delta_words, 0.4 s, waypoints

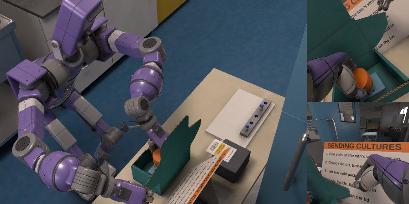R -76 1083 621, 42 79 45, 80 -8 -59, 0, tips 15 37 125, 16 56 126, 6 43 74, -10 40 66. L -37 1183 826, 0 100 0, -80 0 59, 37, tips 15 -11 124, 16 -82 126, 6 -45 63, -10 -43 56. Base. Camera 1275, -4 73 68, 100 6 0

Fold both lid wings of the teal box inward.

R right 20 down 23 away 18 tipaway 0t500500500i499500500m500501499r500500500 L left 1 down 25 close 15t502465492i503533492m500500500r500500500 B500500500
